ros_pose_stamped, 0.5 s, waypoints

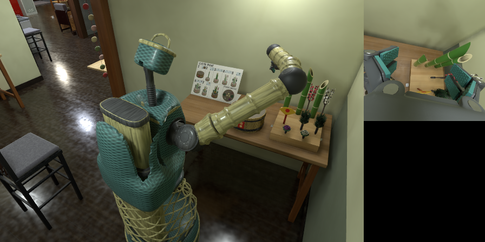R 928 -373 350, 67 -20 -72, -7 -98 20, 112. Base. Camera -629 -738 1020, 62 51 -59, 61 -79 -3
pose: {position: {x: 0.9281, y: -0.3733, z: 0.3504}, orientation: {x: 0.927, y: 0.002, z: 0.358, w: 0.107}}
gripper: {position: 0.1119}
base: {forward: 0.0000, left: 0.0000, turn_left: 0.000}

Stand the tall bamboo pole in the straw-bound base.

pose: {position: {x: 0.9287, y: -0.4949, z: 0.3250}, orientation: {x: 0.899, y: -0.170, z: 0.396, w: 0.078}}
